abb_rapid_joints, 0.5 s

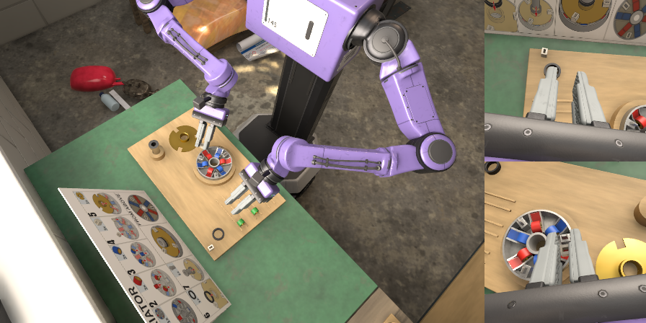R joints 64 36 90 121 -3 85 48, 486 -7 871, 67 25 -70, 36 -93 1, 15. L joints 46 62 120 120 16 62 33, 576 203 910, 74 -20 -64, -25 -97 0, 22. Torso joints 735. Base. Camera 791 377 1714, -36 -27 -89, -67 74 5
T_ROB_R: MoveAbsJ [64.1,35.8,90.1,121.3,-3.5,84.5,48.4], vmax, fine, tool0;
T_ROB_R: g_MoveTo 14.5;
T_ROB_L: MoveAbsJ [45.7,62.2,120.3,119.7,16.2,61.9,32.7], vmax, fine, tool0;
T_ROB_L: g_MoveTo 21.5;
Set_torso [735.4];
Set_base [0.0,0.0,0.0];

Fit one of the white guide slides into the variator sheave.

T_ROB_R: MoveAbsJ [63.5,33.2,91.0,115.4,-1.1,79.3,48.0], vmax, fine, tool0;
T_ROB_R: g_MoveTo 11.5;
T_ROB_L: MoveAbsJ [45.7,62.3,120.3,119.7,16.3,61.8,32.7], vmax, fine, tool0;
Set_base [0.1,0.0,0.0];
